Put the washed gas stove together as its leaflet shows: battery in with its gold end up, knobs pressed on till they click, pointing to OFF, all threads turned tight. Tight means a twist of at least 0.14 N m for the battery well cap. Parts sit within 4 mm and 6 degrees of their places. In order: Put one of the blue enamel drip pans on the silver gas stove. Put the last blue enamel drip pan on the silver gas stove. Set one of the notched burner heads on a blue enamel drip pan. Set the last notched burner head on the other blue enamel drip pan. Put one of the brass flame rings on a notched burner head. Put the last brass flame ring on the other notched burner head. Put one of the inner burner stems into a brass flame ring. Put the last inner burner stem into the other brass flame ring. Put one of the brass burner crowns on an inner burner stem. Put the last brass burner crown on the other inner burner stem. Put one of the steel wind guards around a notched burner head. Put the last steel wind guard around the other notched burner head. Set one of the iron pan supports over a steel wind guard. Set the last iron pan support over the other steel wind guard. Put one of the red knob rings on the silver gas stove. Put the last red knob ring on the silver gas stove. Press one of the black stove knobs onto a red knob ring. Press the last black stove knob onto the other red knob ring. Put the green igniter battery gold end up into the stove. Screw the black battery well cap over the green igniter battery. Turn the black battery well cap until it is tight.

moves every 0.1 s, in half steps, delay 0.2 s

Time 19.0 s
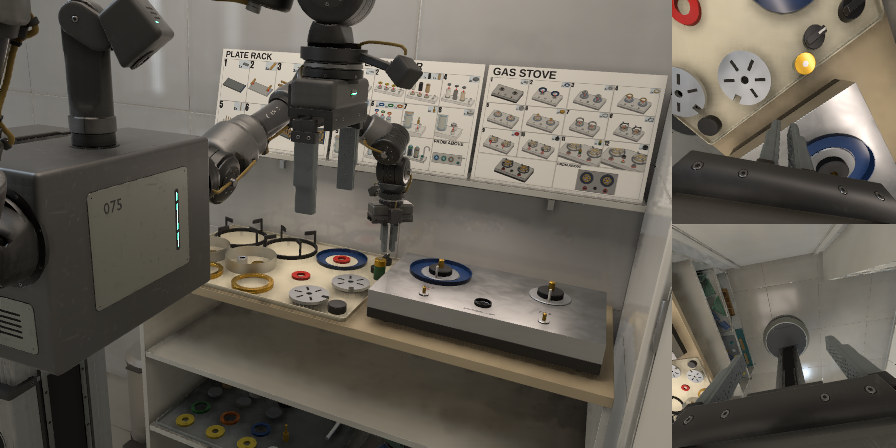C518 R501545402500600500465500406110e428475387 L538633604502600500595498532012e482532594

L419542579501462502500
L419544579501462502500
L417544580501462502500
L418542577500464500500
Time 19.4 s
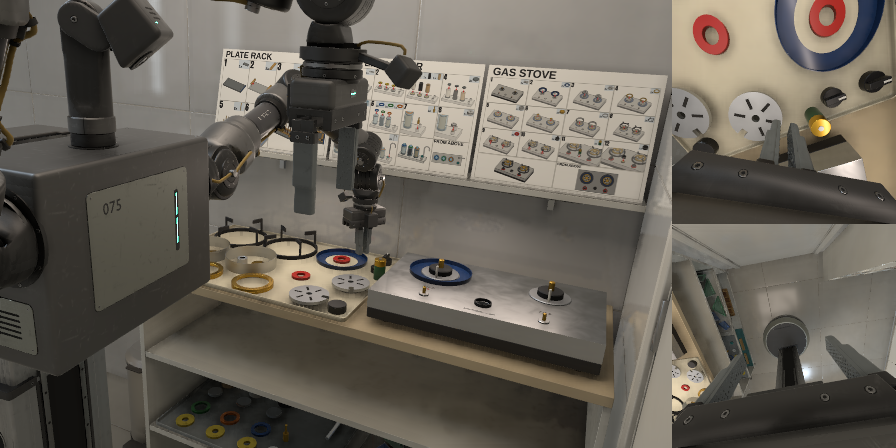C518 R501545402500600500465500406110e428475387 L524640617501600500586499552012e475534598

L421540575500464500500
L431534564500470500500
L451524547501478502500
L471512526500486500500
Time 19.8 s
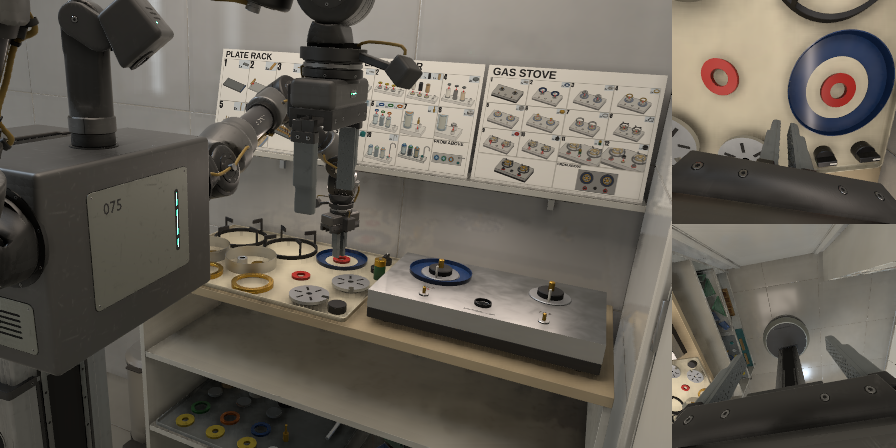C518 R501545402500600500465500406110e428475387 L508649632501600500570500572012e468538601

L488504512
hold
hold
L499500498
